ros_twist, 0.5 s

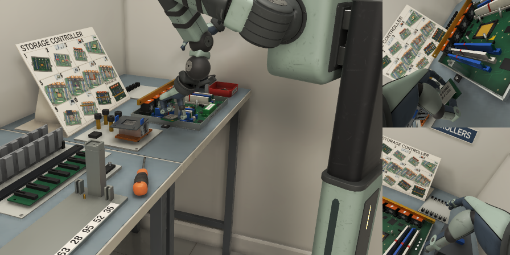R 612 -183 183, -5 50 -87, 97 21 7, 81, tips 13 -11 103, 20 89 104, 5 90 105, -8 34 55. L 411 151 38, 0 0 -100, -99 -12 0, 25, tips 14 -14 91, 13 -65 92, 5 -38 53, -9 -36 47. Base. Camera -434 1052 481, 61 -71 -36, -75 -66 2

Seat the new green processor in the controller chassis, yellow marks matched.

right_twist: {linear: {x: 0.001, y: 0.001, z: 0.000}, angular: {x: 0.00, y: 0.00, z: 0.00}}
right_gripper: {position: 0.081}
right_thumb: {thumb_x: 0.000, thumb_y: 0.000, thumb_z: 0.000}
right_index: {index_x: 0.000, index_y: 0.000, index_z: 0.000}
right_middle: {middle_x: 0.000, middle_y: 0.000, middle_z: 0.000}
right_ring: {ring_x: 0.000, ring_y: 0.000, ring_z: 0.000}
left_twist: {linear: {x: 0.148, y: -0.015, z: 0.030}, angular: {x: -0.01, y: -0.01, z: 0.19}}
left_gripper: {position: 0.010}
left_thumb: {thumb_x: 0.000, thumb_y: 0.000, thumb_z: 0.000}
left_index: {index_x: 0.000, index_y: 0.000, index_z: 0.000}
left_middle: {middle_x: 0.000, middle_y: 0.000, middle_z: 0.000}
left_ring: {ring_x: 0.000, ring_y: 0.000, ring_z: 0.000}
cmd_vel: {linear: {x: 0.000, y: 0.000}, angular: {z: 0.000}}
